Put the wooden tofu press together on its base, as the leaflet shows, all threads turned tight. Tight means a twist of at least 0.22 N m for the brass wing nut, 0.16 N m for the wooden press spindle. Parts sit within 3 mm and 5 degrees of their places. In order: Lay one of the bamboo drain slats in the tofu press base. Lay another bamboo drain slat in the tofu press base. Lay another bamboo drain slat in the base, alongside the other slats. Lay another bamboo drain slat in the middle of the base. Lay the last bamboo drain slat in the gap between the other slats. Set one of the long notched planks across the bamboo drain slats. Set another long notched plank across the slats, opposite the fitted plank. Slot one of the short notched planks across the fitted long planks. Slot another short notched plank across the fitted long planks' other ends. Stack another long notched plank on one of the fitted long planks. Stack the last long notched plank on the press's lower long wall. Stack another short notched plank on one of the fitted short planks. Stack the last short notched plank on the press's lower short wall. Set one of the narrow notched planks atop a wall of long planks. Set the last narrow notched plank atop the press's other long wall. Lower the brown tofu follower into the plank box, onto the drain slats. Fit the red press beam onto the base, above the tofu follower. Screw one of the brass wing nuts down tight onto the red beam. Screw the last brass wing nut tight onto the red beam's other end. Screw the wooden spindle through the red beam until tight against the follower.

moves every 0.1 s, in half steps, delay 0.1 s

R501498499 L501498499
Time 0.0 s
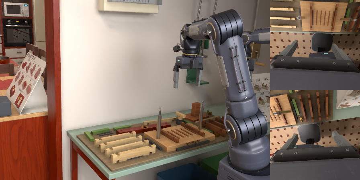C515 R633581606500600500588500548110e698508564 L560574561500600500588500548110e571506484

B503504501
B509515504
B517529509
B524541512
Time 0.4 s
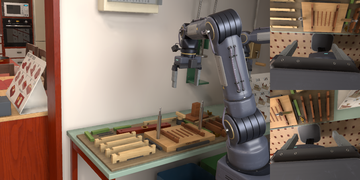C515 R627581607500600500587500549110e690508565 L553574561500600500587501549110e564506484

B528547514
B528548514
B525543514
B520534511
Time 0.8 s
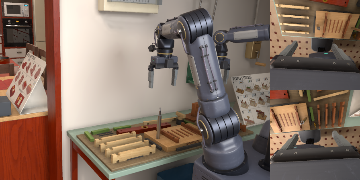C515 R598581606500600500585500553110e665508567 L527574557500600500585500553110e543506481

B512521507
hold
hold
hold
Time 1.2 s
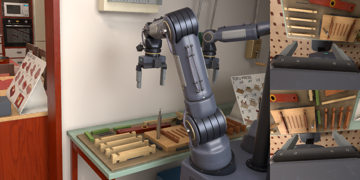C515 R592581605500600500584500554110e659508567 L521574556500600500584500554110e537506479

hold
L496502499
hold
hold
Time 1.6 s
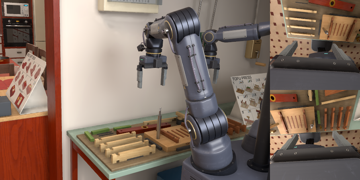C515 R591581605500600500584500554110e658508567 L521574556500600500584500554110e537506480

hold
E494501
E476503
E454506
E444508
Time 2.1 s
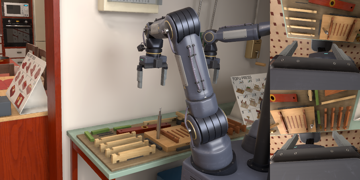C515 R592581605500600500584500554110e658508567 L521574556500600500584500554110e537506480

E455507
hold
hold
hold
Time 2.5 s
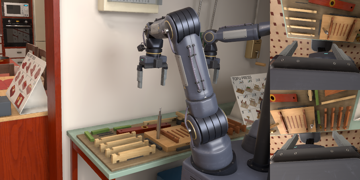C515 R592581605500600500584500554110e658508567 L521574556500600500584500554110e537506480

hold
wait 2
R498508506500510500500
R493520515500522500500
R489538529500540500500
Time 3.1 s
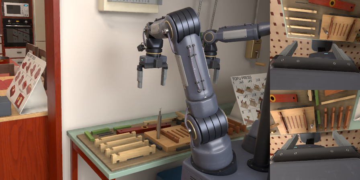C515 R591582606500600500587500550110e657508568 L521574556500600500584500554110e537506480

R483554541500556500500
R479570551500572500500
R474580559500582500500
R475582562502586501500
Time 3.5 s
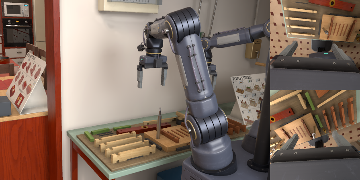C515 R587594616500600499600500508110e647512576 L521574556500600500584500554110e537506480

R475580562502586501500
R475582562502588501500
R472584563502588501500
R476586556502578501500
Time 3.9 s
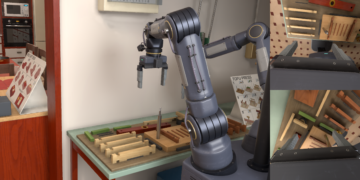C515 R582612629500600499586500449110e634519585 L521574556500600500584500554110e537506480

R480592549502570501500
R488592530502544501500
R495590516500522500500
R500570504
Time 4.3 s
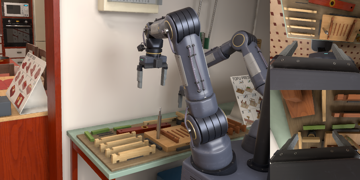C515 R578631637500600500558500419110e624529593 L521574556500600500584500554110e537506479

R500548500
R501522498502500501500
R501506498
hold
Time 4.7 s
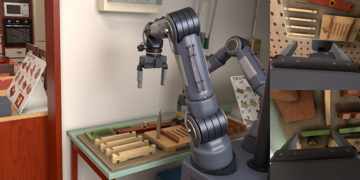C515 R578640638500600500557500418110e622532595 L521574556500600500584500554110e537506479

hold
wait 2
R501496498
R502496497
hold
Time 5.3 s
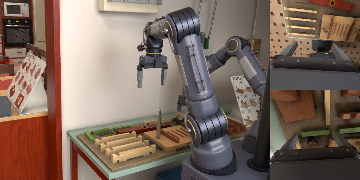C515 R578639638500600500557500418110e622532595 L521574556500600500584500554110e537506479

hold
hold
R503508499500498500500
R506516499
R504522498
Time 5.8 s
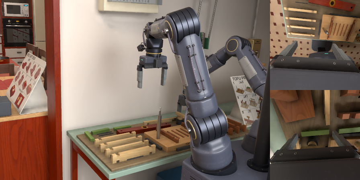C515 R578641638500600500558500418110e621533595 L521574556500600500584500554110e537506479

R503522499
R501514498
hold
hold
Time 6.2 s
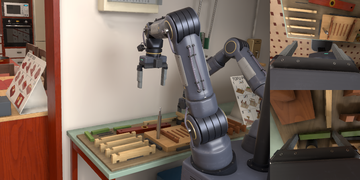C515 R578644638500600500558500418110e621534596 L521574556500600500584500554110e537506479

R501498498500500500470
hold
hold
hold
hold
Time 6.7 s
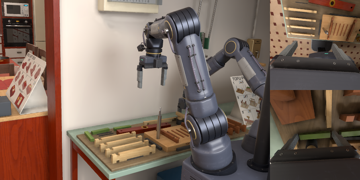C515 R578644638500600500558500418096e620534596 L521574556500600500584500554110e537506479

hold
hold
hold
R501478498e511492498
R501452498e518480490
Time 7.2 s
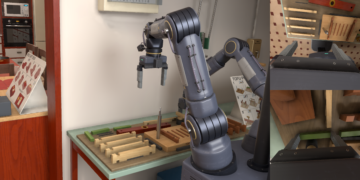C515 R578642638500600500558500418095e621534596 L521574556500600500584500554110e537506479

R501418498e526464478
R499394497
R500380496
R500376488
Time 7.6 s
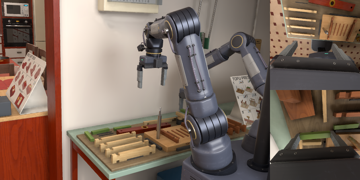C515 R578623637500600500558500418095e627525590 L521574556500600500584500554110e537506479

R500378474501500498500
R497386456502500497500
R492404426503502495500
R491432402504504493500
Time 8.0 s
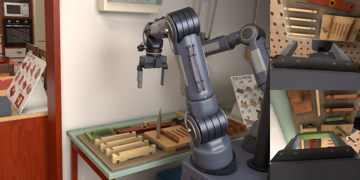C515 R577600629502600502557500418095e633515579 L521574556500600500584500554110e537506480

R489466384505504492500
R487498375504504490500
R489534384503504492500
R491562395504502493500
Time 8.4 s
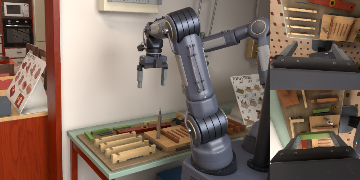C515 R574599605507600505555500416095e634509568 L521574556500600500584500554110e537506480

R493592417503502495500
R494610442e450518508
R498614470e444526521
R501606487500500500500e443530523
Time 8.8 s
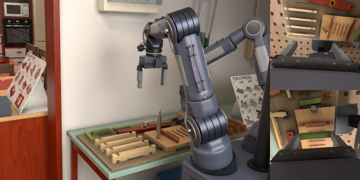C515 R573620592510599506554500416095e625512568 L521574556500600500584500554110e537506480

R503578495
R502552497
R501528498
R503518499
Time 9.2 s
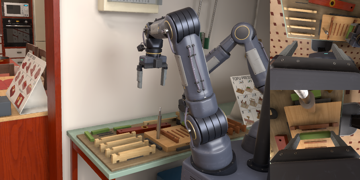C515 R573633591510599507554500416095e617516571 L521574556500600500584500554110e537506480

R503508499
hold
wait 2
R500504500
R499508502502502501500
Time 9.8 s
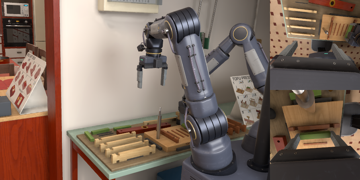C515 R573634591510599507554500416095e616517571 L521574556500600500584500554110e537506480

R500510500
R501510498
R499508497
R498504496499500502500
